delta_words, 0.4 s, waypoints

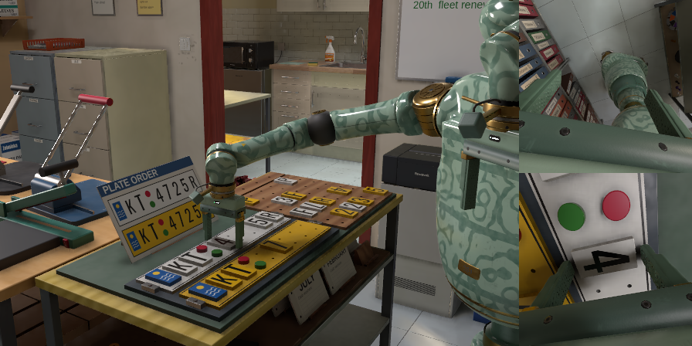R -97 581 1375, 0 100 -2, -84 1 54, 88. L 321 272 723, 0 100 0, -38 0 92, 110. Base. Camera 629, 0 28 96, 100 1 0

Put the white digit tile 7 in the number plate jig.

R right 7 up 19 away 8 L right 0 B500500500
